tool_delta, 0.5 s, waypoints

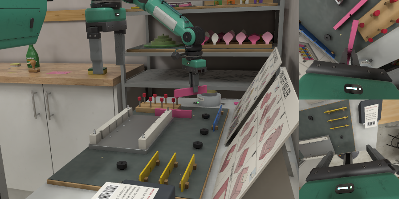R -93 108 740, 0 100 0, -31 0 -95, 110. L 166 301 1295, 1 100 0, -40 0 92, 11. Base. Camera 1231, -1 25 97, 100 4 0

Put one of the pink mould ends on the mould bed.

R500500499500500500500 L554496499500500436489 B500500500
